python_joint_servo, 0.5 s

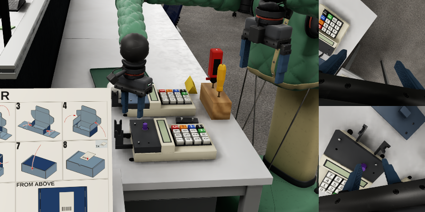R joints 97 12 -103 77 -81 80 38, 866 109 118, 0 0 -100, 44 -90 0, 46. L joints 110 67 -91 103 -79 105 -142, 715 466 354, 0 0 -100, 0 100 0, 110. Torso joints 523. Base. Camera 1479 1145 711, -51 -74 -43, -84 55 5
right.servo_j([1.697, 0.210, -1.799, 1.346, -1.411, 1.397, 0.655])
right.gripper.move(0.046)
left.servo_j([1.913, 1.170, -1.584, 1.803, -1.376, 1.828, -2.486])
left.gripper.move(0.110)
torso.move(0.523)
base.move(0.000, 0.000, 0.000)

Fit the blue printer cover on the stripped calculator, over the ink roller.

right.servo_j([1.673, 0.161, -1.834, 1.045, -1.364, 1.397, 0.957])
